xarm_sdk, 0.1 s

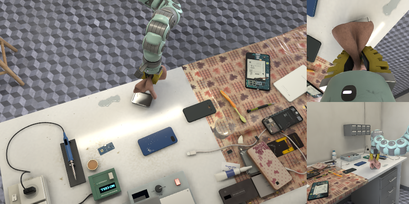R 553 198 107, 17 0 -99, 0 -100 0, 13. Camera 1085 454 1140, -39 -18 -91, -42 91 1
arm.set_servo_cartesian([552.6, 198.2, 107.1, -179.7, -9.5, -0.3])
arm.set_gripper_position(123)

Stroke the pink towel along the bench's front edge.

arm.set_servo_cartesian([588.1, 157.4, 108.1, -180.3, -12.0, 4.4])
arm.set_gripper_position(97)
